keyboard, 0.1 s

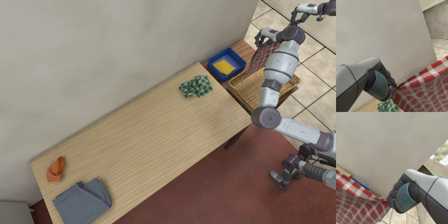R 780 1011 1121, -10 98 14, -58 -17 80, 0, tips 20 48 153, 29 58 153, 5 62 154. L 545 1028 957, -11 98 14, 57 18 -80, 0, tips 20 -46 154, 31 -63 155, 7 -62 154. Base. Camera 1500, -3 90 43, 100 4 0

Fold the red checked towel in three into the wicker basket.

R> d1 f8 w1 L> d2 f8 w2
